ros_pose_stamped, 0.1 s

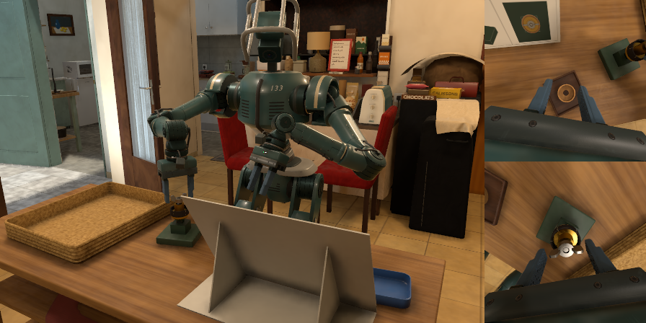R 547 -77 141, 1 -1 -100, 85 -53 1, 66. L 475 159 181, 46 -18 -87, -36 -93 1, 44. Base. Camera 1474 671 598, -84 -47 -28, -48 87 -2
right_pose: {position: {x: 0.5469, y: -0.0766, z: 0.1408}, orientation: {x: 0.876, y: 0.482, z: 0.000, w: 0.007}}
right_gripper: {position: 0.0655}
left_pose: {position: {x: 0.4753, y: 0.1594, z: 0.1815}, orientation: {x: 0.950, y: -0.175, z: 0.253, w: 0.050}}
left_gripper: {position: 0.0437}
base: {forward: 0.0000, left: 0.0000, turn_left: 0.000}

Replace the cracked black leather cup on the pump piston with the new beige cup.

right_pose: {position: {x: 0.5481, y: -0.0741, z: 0.1408}, orientation: {x: 0.876, y: 0.482, z: 0.001, w: 0.008}}
left_pose: {position: {x: 0.4750, y: 0.1594, z: 0.1818}, orientation: {x: 0.950, y: -0.175, z: 0.253, w: 0.050}}
base: {forward: -0.0002, left: 0.0001, turn_left: 0.000}
